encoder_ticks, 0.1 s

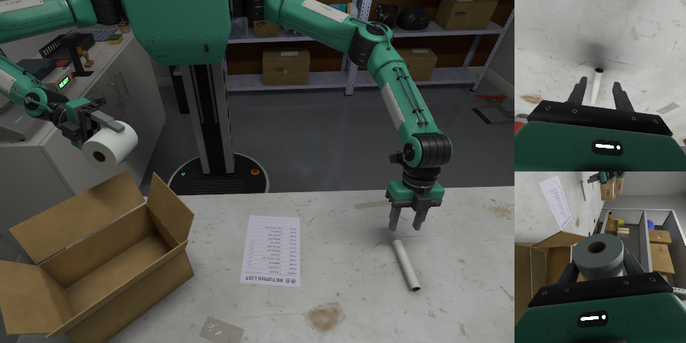R joints 92 50 -108 109 39 4 124, 636 -69 302, 45 86 -23, -7 29 95, 75. L joints 72 54 -85 51 89 -63 -3, 713 604 77, 21 -1 -98, -1 100 -1, 50. Torso joints 643. Camera 1160 248 698, -73 -2 -69, 1 100 -3
3093,2620,819,3290,2491,2098,3461,75,2862,2665,1084,2628,3060,1328,2009,50,643

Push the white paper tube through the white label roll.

3174,2630,715,3259,2515,2196,3533,65,2862,2666,1083,2632,3056,1331,2012,50,643
